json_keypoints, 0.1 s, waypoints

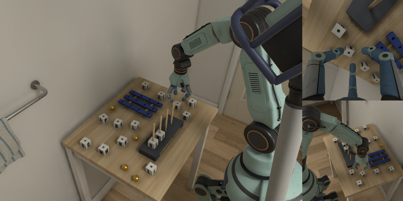R 356 -175 96, 0 0 -100, 100 3 0, 50, tips 0 -33 146, 29 16 146, -29 17 147. Base. Camera 101 727 880, 30 -69 -66, -91 -42 3
{"arm": {"points": [355.9, -175.5, 216.0, 321.4, -176.2, 95.9, 391.2, -173.9, 96.1], "thumb": [0.0, -32.6, 146.4], "index": [28.6, 16.5, 146.4], "middle": [-28.5, 16.7, 146.9]}, "base": [0.0, 0.0, 0.000]}

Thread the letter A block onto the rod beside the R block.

{"arm": {"points": [357.3, -203.8, 174.5, 323.2, -205.9, 54.4, 392.2, -202.0, 54.6], "index": [28.7, 16.6, 146.3], "middle": [-28.6, 16.8, 146.8]}, "base": [0.2, 0.2, 0.000]}
